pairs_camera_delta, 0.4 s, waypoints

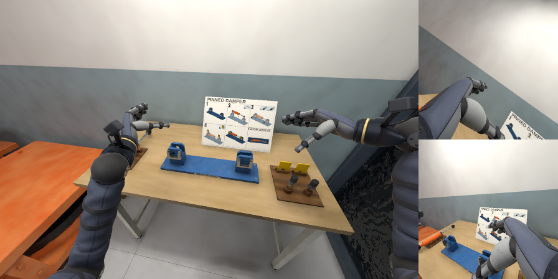R 252 -21 425, -76 39 52, 1 -80 60, 96, tips 15 -12 123, 21 106 124, 4 106 125, -13 107 122, -28 104 102. L -189 -84 484, 58 -39 71, 74 61 -27, 96, tips 15 12 123, 21 -106 124, 4 -106 125, -13 -107 122, -28 -104 102. Head 1 37. Camera 569, 0 -80 -60

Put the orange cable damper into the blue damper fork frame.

R: position x=-7 y=+28 z=+29 rotation rx=-4.7 ry=+13.3 rz=-16.6 | L: position x=+0 y=+0 z=+0
